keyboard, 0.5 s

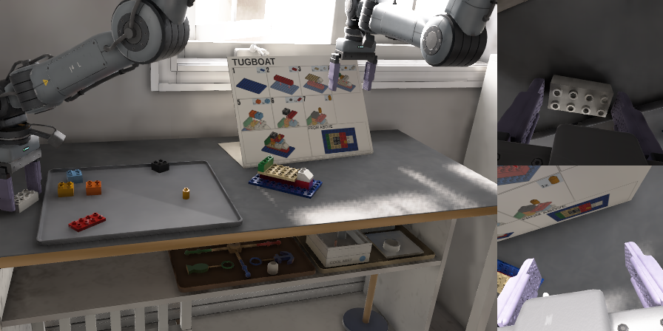R 293 276 1296, 0 100 0, 96 0 30, 94. L -444 464 904, 0 100 0, 22 0 98, 76. Base. Camera 486, 2 38 93, 100 -6 0

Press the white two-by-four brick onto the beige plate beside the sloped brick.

L> x53
